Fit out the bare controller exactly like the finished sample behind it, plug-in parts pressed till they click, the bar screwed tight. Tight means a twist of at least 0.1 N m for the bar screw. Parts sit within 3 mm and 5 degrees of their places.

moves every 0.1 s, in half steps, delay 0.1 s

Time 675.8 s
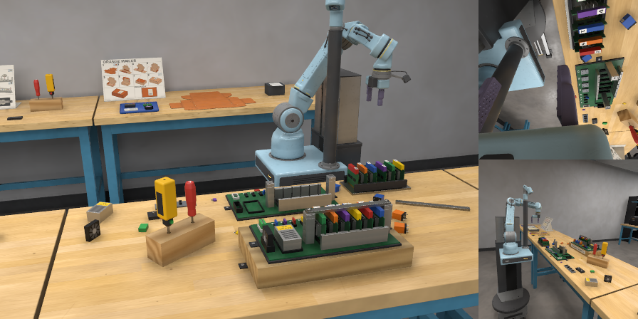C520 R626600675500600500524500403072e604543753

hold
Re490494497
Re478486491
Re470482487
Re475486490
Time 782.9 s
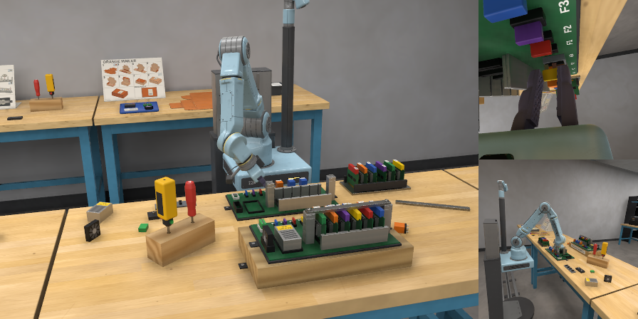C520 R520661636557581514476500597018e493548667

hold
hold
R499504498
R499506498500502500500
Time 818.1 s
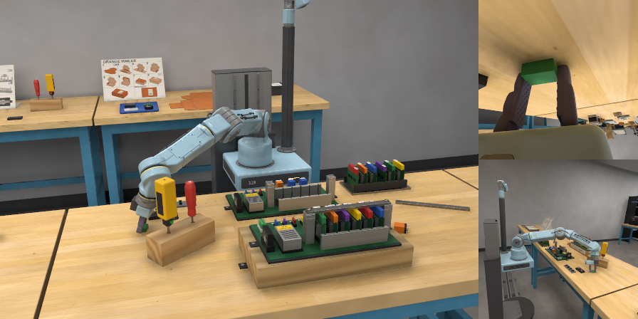C520 R420671570470595502493500400031e485604631

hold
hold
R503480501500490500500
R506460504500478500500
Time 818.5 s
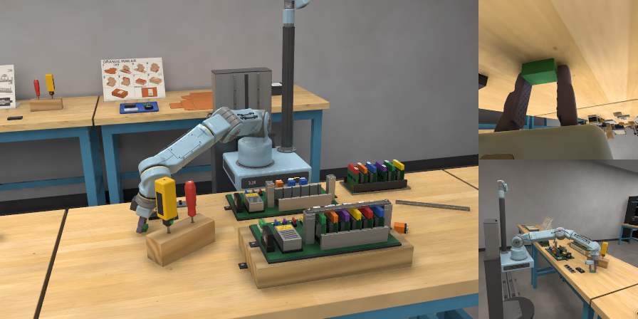C520 R420671570470595502493500400031e485604631

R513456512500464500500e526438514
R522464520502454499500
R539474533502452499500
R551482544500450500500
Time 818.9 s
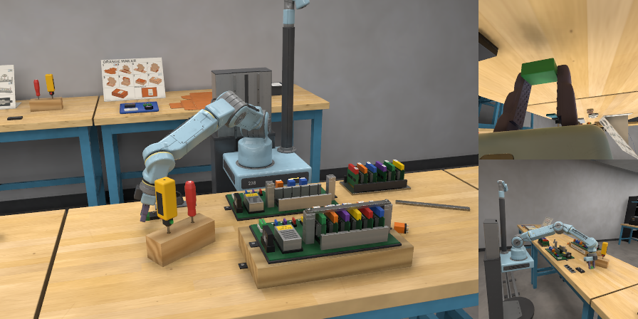C520 R424662573470595493523500403032e489592635

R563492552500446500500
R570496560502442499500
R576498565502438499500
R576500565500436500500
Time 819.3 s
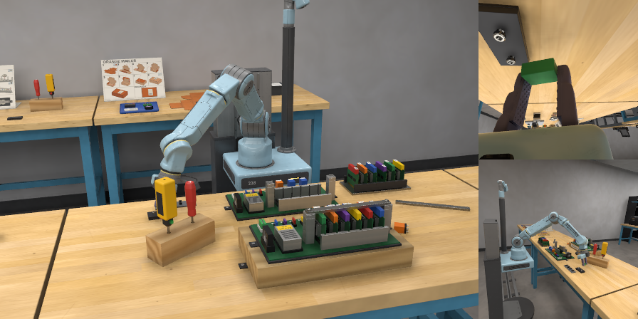C520 R438660585476595481561500421031e495570645

R576502565501436497500
R574500565501438497500
R576502565502438499500
R578504566500436500500
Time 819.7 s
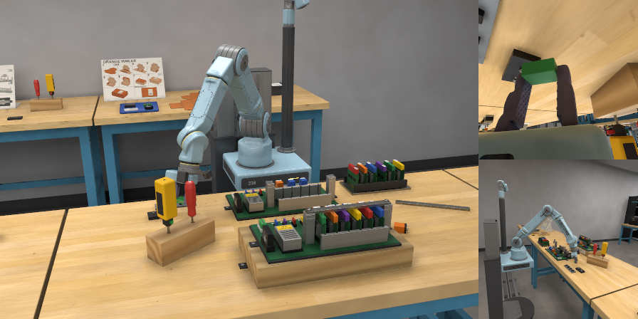C520 R455661599487595472591500459031e491555660

R570510560499438498500
R559518554501442497500
R542526536502450499500
R527534522502454499500
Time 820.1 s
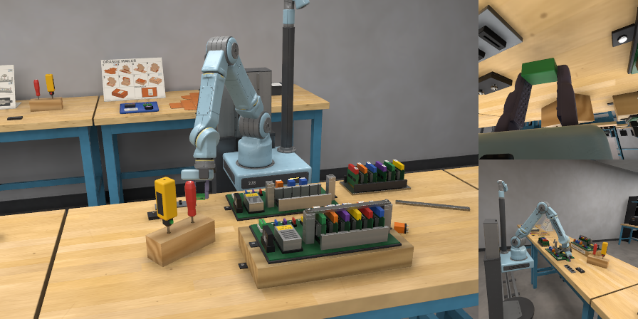C520 R468663611499595469600500499031e483548672

R515536512501466497500
R506534504499482498500
R503524501500492500500
R500510500500498500513
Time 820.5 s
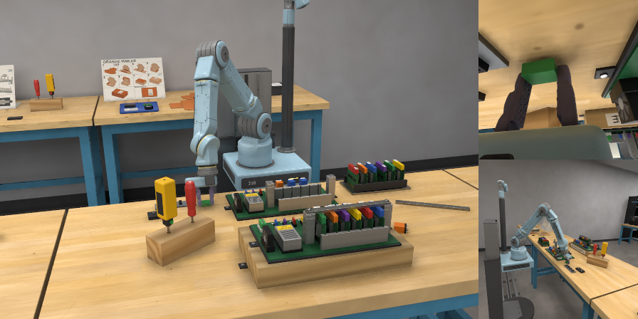C520 R472670614507595470597500524031e474552672

hold
hold
R498502501
hold
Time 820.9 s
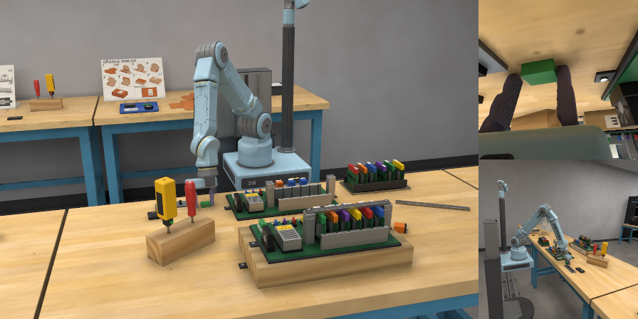C520 R472671614508595470597500525044e473553672

hold
R503498501
R505494502503500501500
R506494500512500504500
R503498497525500506500
R502500495541500509500
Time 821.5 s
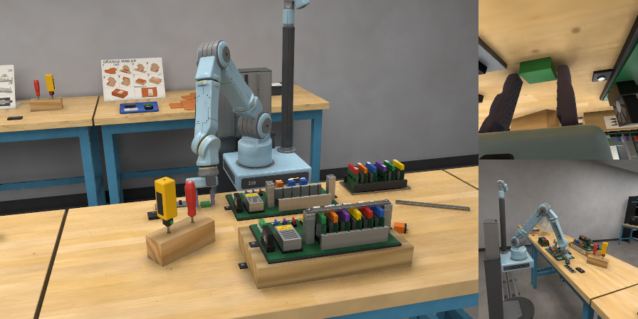C520 R473670614507596474597500525044e477552670

R499498496551500514500e576522438
R501496496557500516500
R499496496559500518500
R501496496558500516500
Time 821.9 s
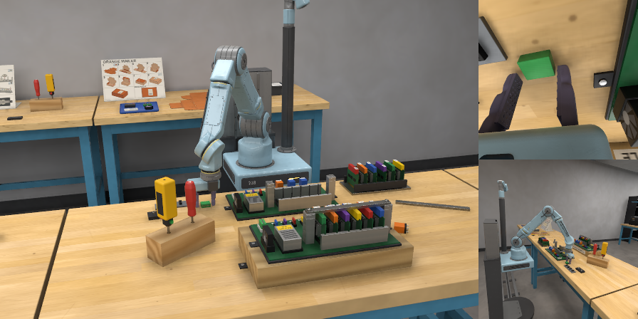C520 R473670614498600509597500525044e492556658

R502494495558500516500
R502492493558500516500
R502492493556500514500
R502494495551500514500
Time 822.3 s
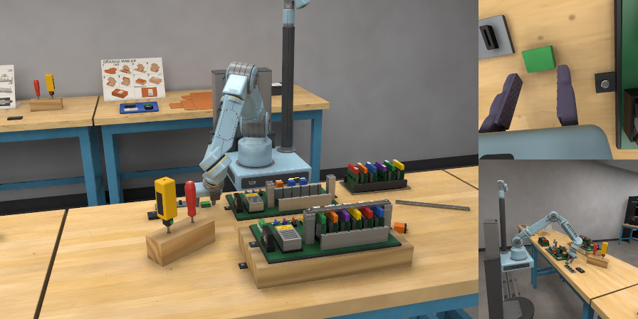C520 R473668612487586549597500525044e501570644

R502494495544500512500
R502496495535500509500
R501496497527500505500
R500498500516500503500
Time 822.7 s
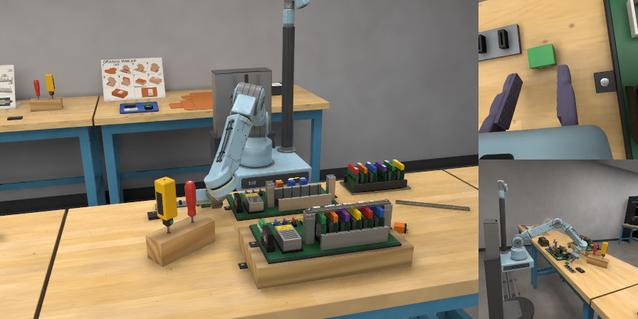C520 R474667611480564574597501525044e505585635

hold
hold
R496508512
R493516522
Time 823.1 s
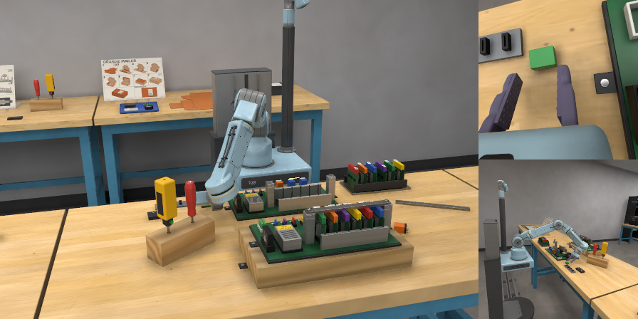C520 R474666611480559578597500525044e506588633

R493518523
R496518518
R495512510
R492506503
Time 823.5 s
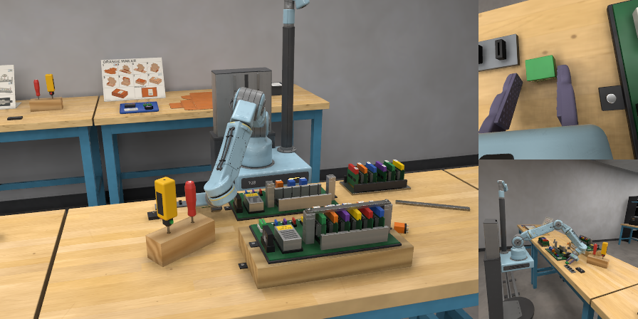C520 R473670616480559578597500525044e505587634

hold
hold
R494502500
R494500500501500502460
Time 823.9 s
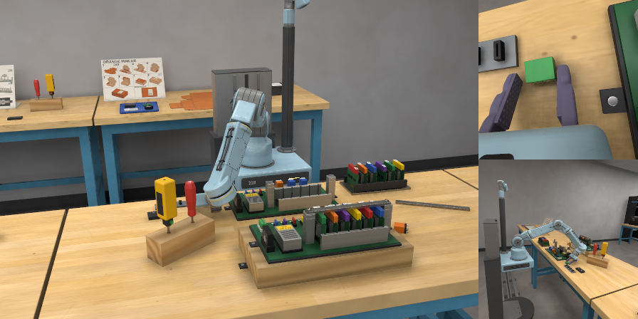C520 R473670616480559578597500525044e505587634

R496500501501500502460
R498500501500498500460
R498500501500498500468
hold
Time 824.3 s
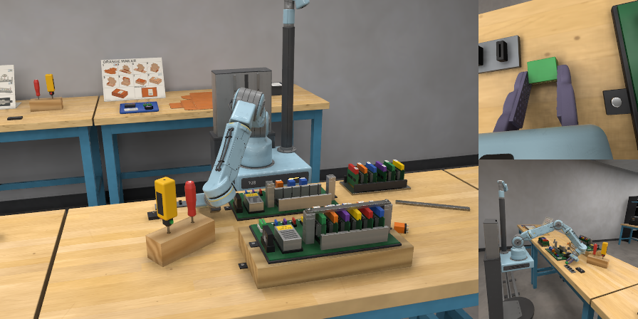C520 R472670616479559578597500525031e505588634

hold
hold
hold
R503486501495496498500
R503474503490490495500
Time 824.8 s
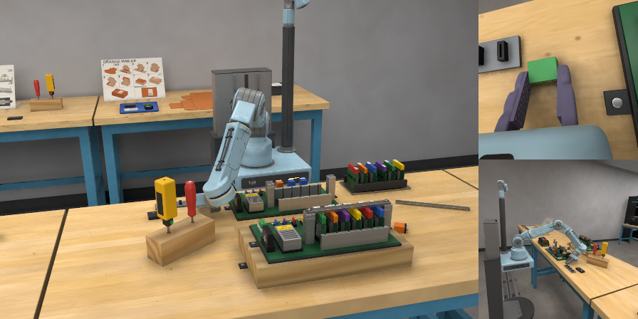C520 R472670616479558578597500526031e505588634

R505476507480478492500
R509488507471468489500
R512494509464464483500
R514494510463460479500
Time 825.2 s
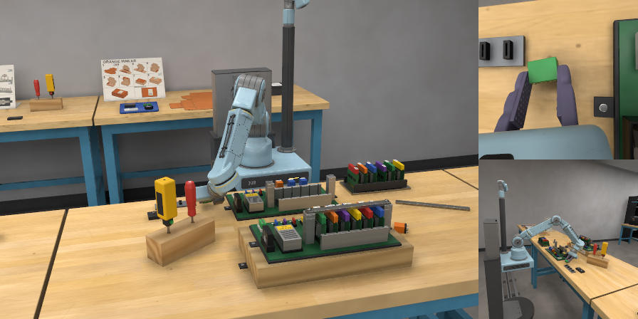C520 R472666617473568569593499537031e506575640

R514494510464458476500
R516492509465460474500
R516492509467460471500
R518492510470458468500
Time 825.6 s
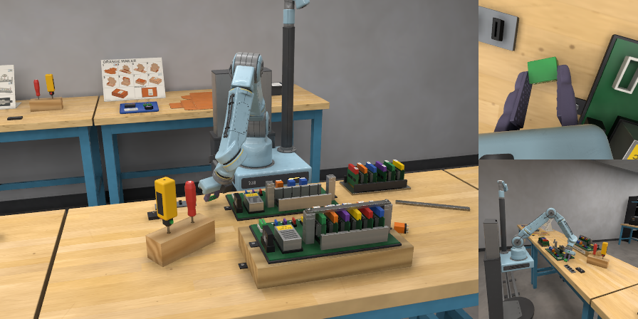C520 R476665619470589535575499566031e504558654

R520492510473458465500
R519490512475460464500
R519490512479460463500
R519490512482460462500
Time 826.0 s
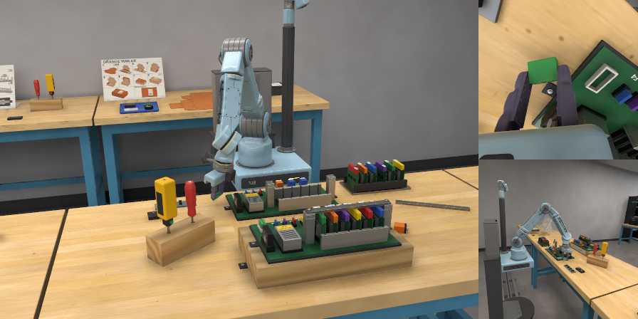C520 R480663621485598511553499585031e494548667

R520490514486462460500
R520488516488462460500
R520490516492462458500
R520490516496460457500
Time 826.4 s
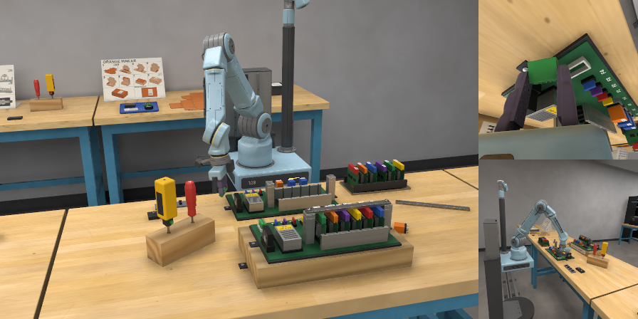C520 R484661625511599498526499597031e477547678

R521488518499460456500
R522486520501460455500
R519492519503466461500
R514500516503472467500
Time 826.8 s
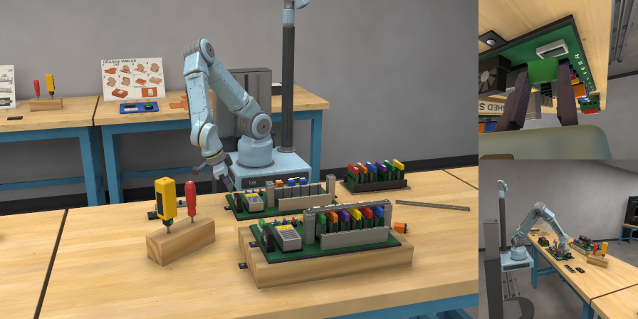C520 R490658629544590504492499600031e459554684

R510512509503482478500
R503524503503492490500
R501520502e497514486
R500510500
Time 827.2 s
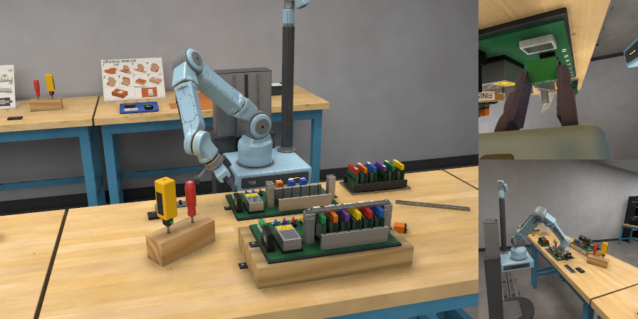C520 R492660632557581513477500597031e450562682

hold
hold
R501504497
R504508494500498500500
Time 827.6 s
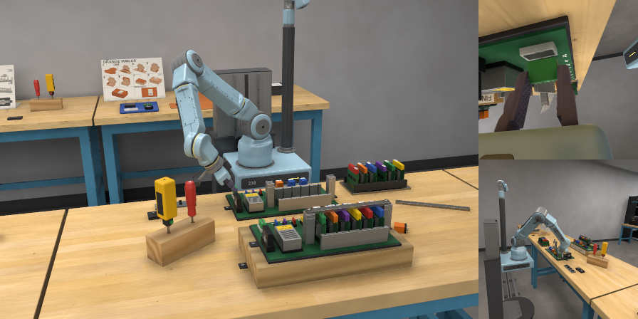C520 R492661632557581514477500597031e450562681

R502510495
R501508497
R500506500
R500508500
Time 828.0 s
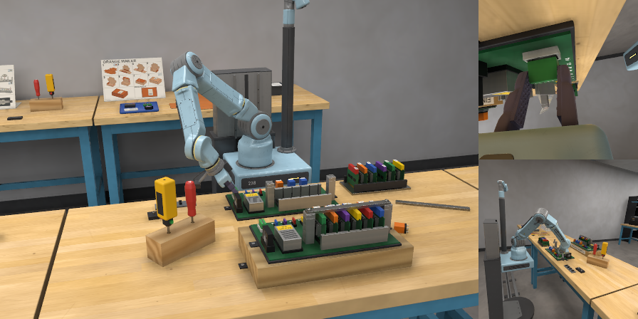C520 R492663631557581514476500597031e450564680

R500508500
R500508500
R500512500
R500514500
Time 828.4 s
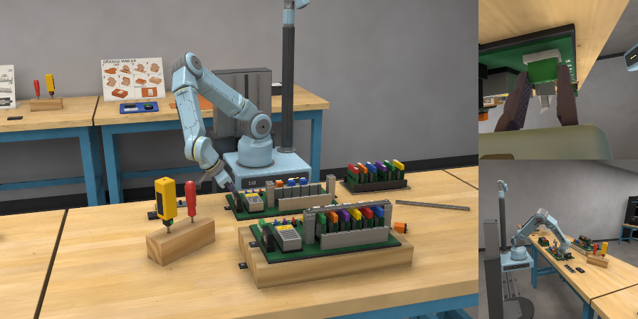C520 R492663631557581514476500597031e449565679

R500514500
R500510500
R500510500
R500514500
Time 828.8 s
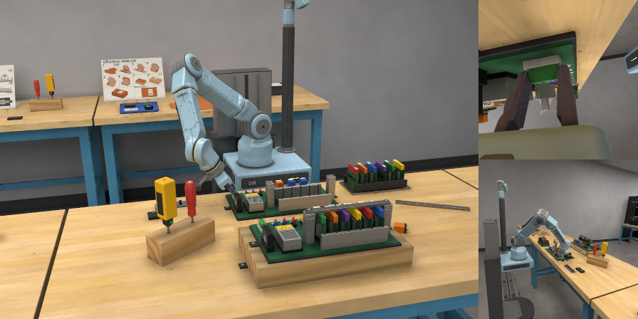C520 R492665631557581514476500597031e449565679

hold
hold
R500506500
R500500500
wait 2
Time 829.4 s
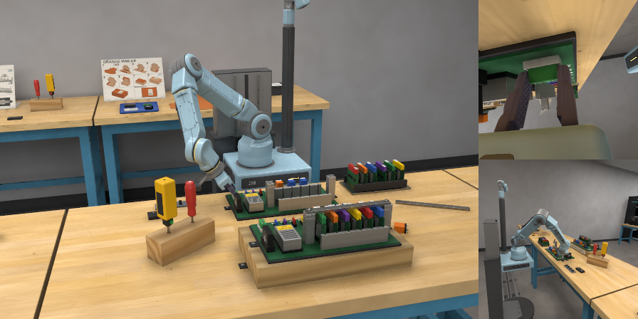C520 R492665631557581514476500597031e449565679

R500500500502500499513
hold
hold
hold
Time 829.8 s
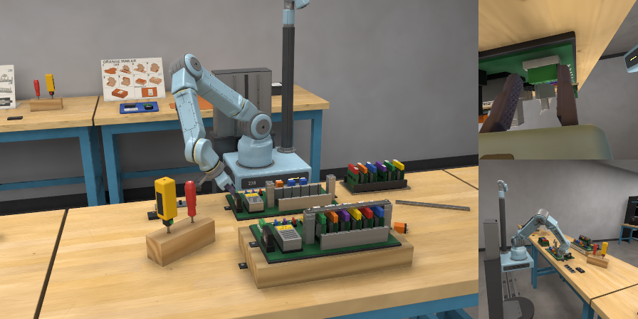C520 R492665631557581514476500597044e449566679

R499498498
R497496503
R495490504
R492480503
R495468498498502501500
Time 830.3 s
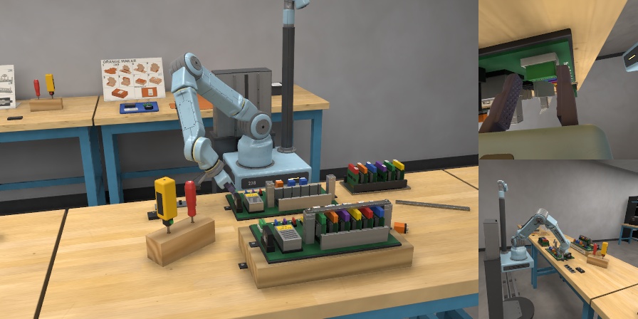C520 R492664632557581514476499597044e449565680

R513458489499504503500
R536450481499506504496
R556438472500508506500
R565432469498510507500
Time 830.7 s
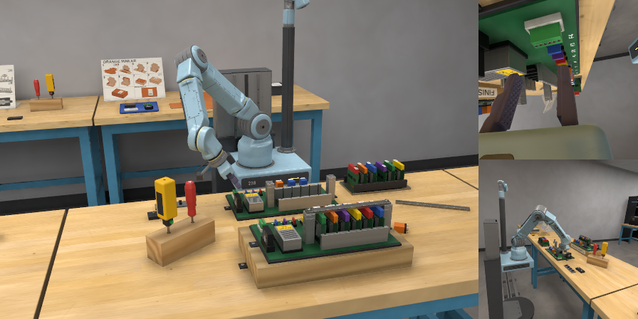C520 R496654629555582512480500598040e454559682

R573440466498510507500
R577456465498510507500
R585476460499508504500
R592490455499508504500
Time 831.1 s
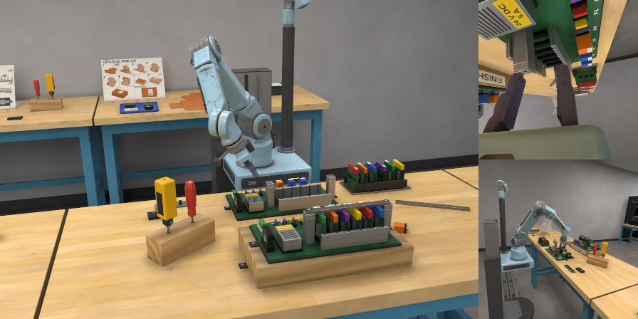C520 R513642621552585507487500599040e467550681

R596496454499508504500
R597496456498508505500
R597496456498508505500
R596498454500508506500
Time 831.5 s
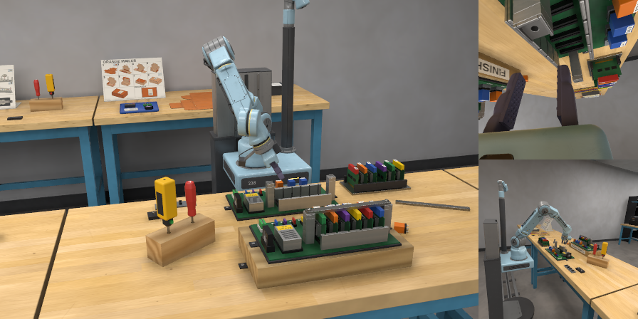C520 R534641611549587503493500600040e479550672

R596500454500508506500
R596500454498508505500
R597500456498508505500
R597500456500508506500
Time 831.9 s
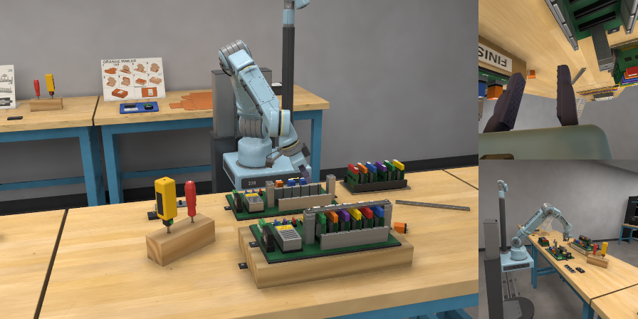C520 R555641601545589501499500600040e494553662

R598502453500508506500
R597502456498508505500
R595504456498508505500
R597504456499508504500
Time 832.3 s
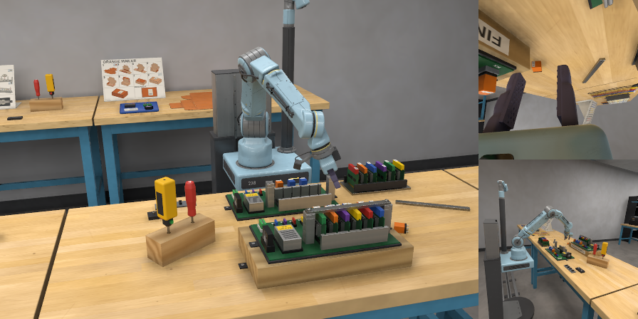C520 R576641592542591498505500600040e511558654

R596506454500508506500
R596508454500508506500
R593516457499508504500
R582528461499508504500
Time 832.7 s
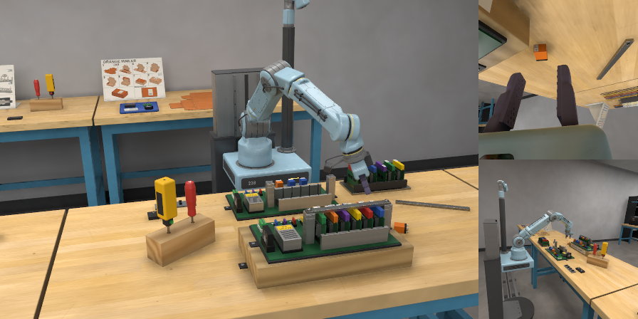C520 R598643582538593496511499599040e530568647

R571546467500508506500
R566564471500510506500
R557568474500510506500
R546558475499508504500
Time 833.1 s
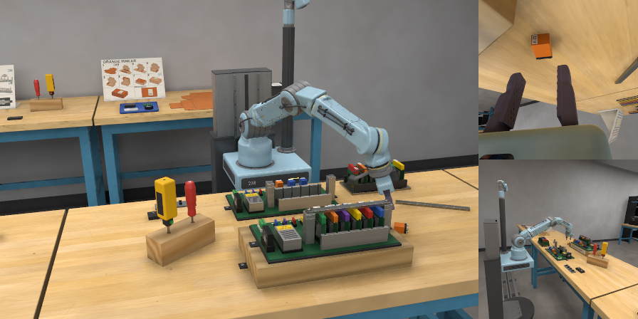C520 R613654575533594495518499598040e547585641

R534544482499506504500
R524530490
R511514496
R503506497
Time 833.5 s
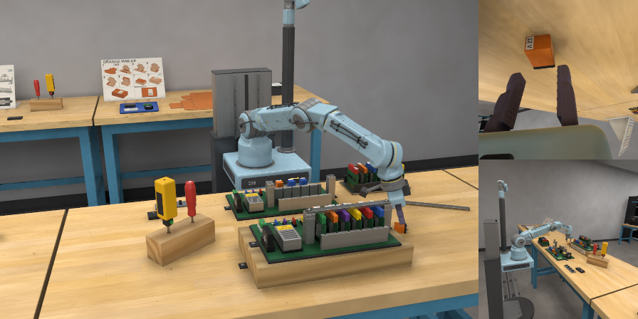C520 R620662572530595494521500598040e557599640

R499500498500502500500
hold
hold
R500514500499510498500
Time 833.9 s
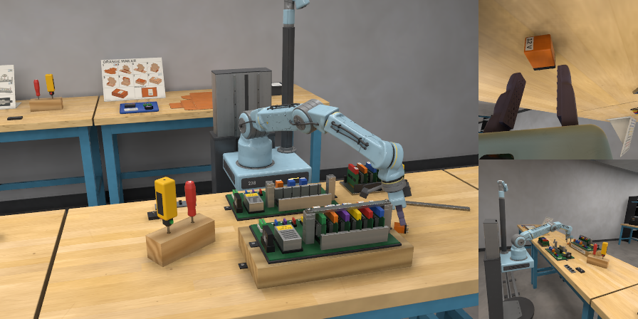C520 R620662571530595493522500598040e557600640

R502528499499520498500
R506534498500516500500
R508532497
R503522497
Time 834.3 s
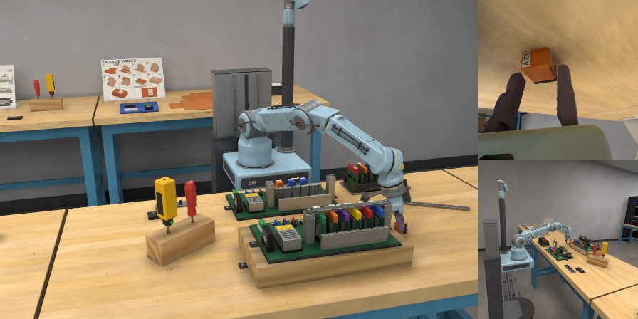C520 R621668571530595490531500595040e558601640

R500508494
R499502496
hold
hold
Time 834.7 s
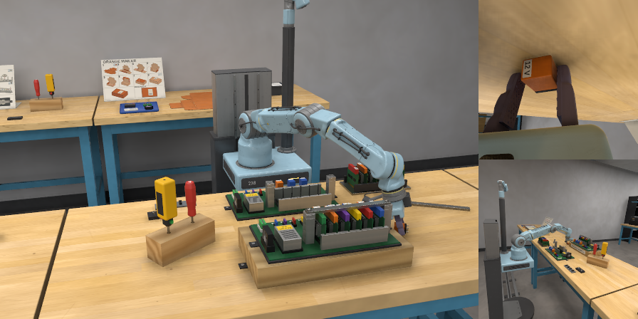C520 R621670570530595490531500595040e559604639

R500500500500500500460
hold
hold
hold
